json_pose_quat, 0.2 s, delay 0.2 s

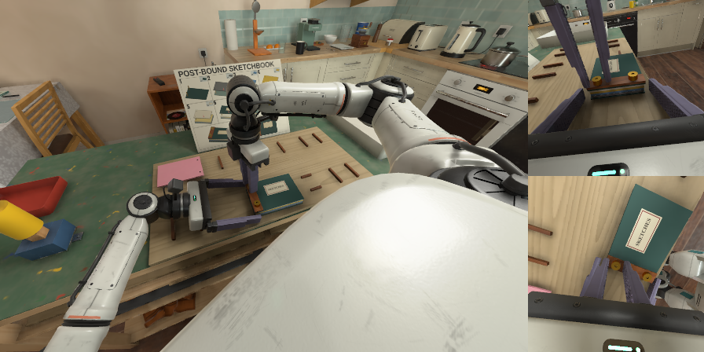R 404 -271 58, 0 0 -100, -98 21 0, 29. L 381 -244 29, -40 -86 -31, -91 42 0, 128. Base. Head -45 46. Camera 127 -57 455, 49 -49 -72, -70 -71 0
{"right": {"position": [0.404, -0.271, 0.058], "rotation": [0.001, -0.627, 0.779, 0.000], "gripper": 0.029}, "left": {"position": [0.381, -0.244, 0.029], "rotation": [0.496, 0.437, -0.680, 0.317], "gripper": 0.128}, "base": [0.000, 0.000, 0.000], "head": [-0.779, 0.804]}

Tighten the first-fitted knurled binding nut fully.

{"right": {"position": [0.397, -0.276, 0.084], "rotation": [0.013, -0.627, 0.779, -0.014], "gripper": 0.043}, "left": {"position": [0.394, -0.217, 0.045], "rotation": [0.495, 0.437, -0.681, 0.317]}, "head": [-0.776, 0.804]}
